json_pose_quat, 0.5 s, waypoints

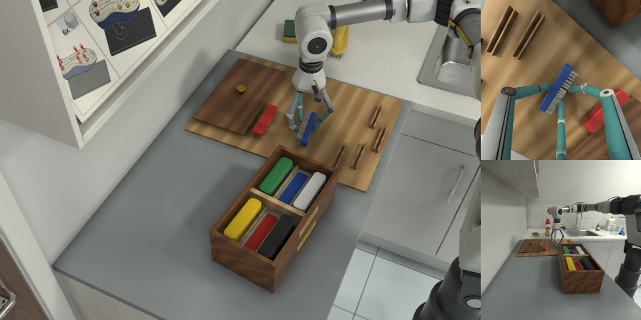R 446 -400 37, 0 0 -100, 100 -2 0, 36, tips 0 -28 199, 18 13 199, -19 12 199. Base. Camera 301 682 1087, 20 -64 -74, -96 -29 0
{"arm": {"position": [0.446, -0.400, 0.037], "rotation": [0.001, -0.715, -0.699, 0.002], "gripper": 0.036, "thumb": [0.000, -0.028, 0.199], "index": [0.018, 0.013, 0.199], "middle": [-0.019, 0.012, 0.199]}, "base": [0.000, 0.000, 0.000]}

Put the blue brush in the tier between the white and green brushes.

{"arm": {"position": [0.445, -0.399, 0.059], "rotation": [0.000, -0.725, -0.688, -0.009], "gripper": 0.021, "thumb": [0.000, -0.022, 0.198], "index": [0.017, 0.006, 0.198], "middle": [-0.019, 0.007, 0.198]}}
